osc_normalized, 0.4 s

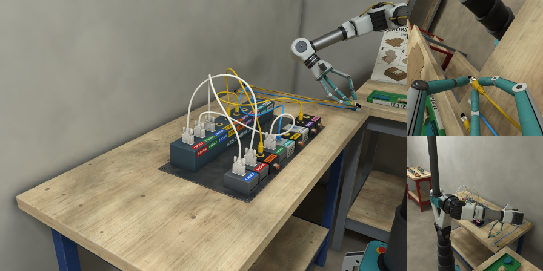R 342 -238 57, -78 -3 -63, 63 1 -78, 17, tips 0 -19 200, 11 6 202, -12 7 202. Base. Camera 40 1240 532, 51 -75 -41, -82 -57 0

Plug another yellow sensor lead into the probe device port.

[0.010, 0.041, 0.025, 0.008, -0.070, -0.062, 0.97, 0.000, 0.000, 0.000, 0.000, 0.000, 0.000, 0.000, 0.000, 0.000, 0.000, 0.000, 0.000]
